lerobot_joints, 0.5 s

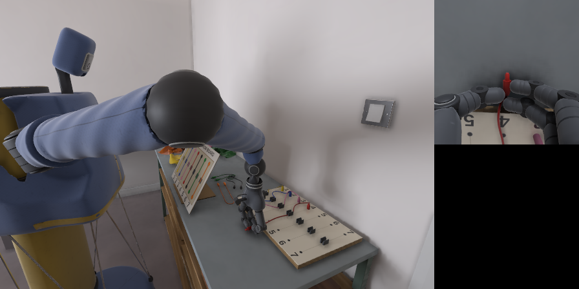R joints 110 38 -122 107 -67 9 53, 744 -235 11, 0 0 -100, -24 97 0, 2, tips 0 -14 158, 15 14 160, -15 6 160. Torso joints 562. Base. Camera 519 -889 566, 13 95 -29, 99 -14 -1
{"j1.pos": 110.3, "j2.pos": 38.4, "j3.pos": -122.1, "j4.pos": 107.4, "j5.pos": -67.3, "j6.pos": 8.9, "j7.pos": 52.9, "grip.pos": 1, "thumb_x.pos": 0.0, "thumb_y.pos": -14.4, "thumb_z.pos": 158.2, "index_x.pos": 15.2, "index_y.pos": 13.9, "index_z.pos": 159.7, "middle_x.pos": -15.2, "middle_y.pos": 5.7, "middle_z.pos": 159.7, "t1.pos": 562.4, "forward.pos": 0.0, "left.pos": 0.0, "turn_left.pos": 0.0}

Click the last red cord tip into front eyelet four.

{"j1.pos": 112.6, "j2.pos": 38.9, "j3.pos": -120.6, "j4.pos": 107.9, "j5.pos": -69.7, "j6.pos": 11.2, "j7.pos": 52.9, "grip.pos": 0, "thumb_x.pos": 0.0, "thumb_y.pos": -12.4, "thumb_z.pos": 157.3, "index_x.pos": 15.2, "index_y.pos": 11.9, "index_z.pos": 159.7, "middle_x.pos": -15.2, "middle_y.pos": 5.1, "middle_z.pos": 159.3, "t1.pos": 562.4, "forward.pos": -0.1, "left.pos": 0.0, "turn_left.pos": 0.0}
